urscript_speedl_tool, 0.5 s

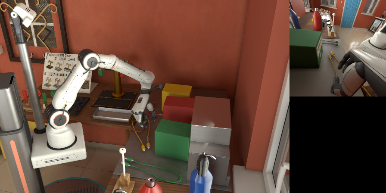R 11 1009 1493, 34 92 -20, -66 9 -74, 16, tips 24 40 155, 24 94 157, 9 62 106, -14 57 94, -30 55 85. Base. Camera 1072, -1 48 88, 100 2 0

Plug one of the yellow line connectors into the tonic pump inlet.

speedl(in_tool([0.080, 0.189, 0.047, -0.46, 0.10, 0.52]), a=5)
rq_move(225)
set_thumb([0.000, 0.000, 0.000])
set_index([0.000, 0.000, 0.000])
set_middle([0.000, 0.000, 0.000])
set_ring([0.000, 0.000, 0.000])
set_little([0.000, 0.000, 0.000])
set_base([0.000, 0.000, 0.000])
